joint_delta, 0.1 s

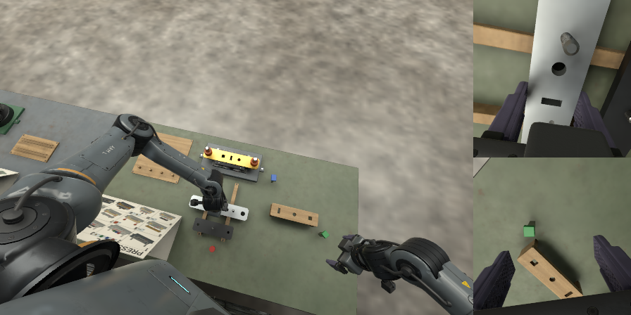R joints 85 58 -120 117 -59 -17 65, 350 -300 212, 0 0 -100, -98 18 0, 94. L joints 47 35 -109 100 -48 -41 76, 245 157 36, 0 0 -100, -94 -34 0, 56. Torso joints 612. Base. Camera 206 31 939, 30 20 -93, 56 -83 0

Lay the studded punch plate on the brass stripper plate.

R500498501498501501500500 L519506497502492517503490 B500500500
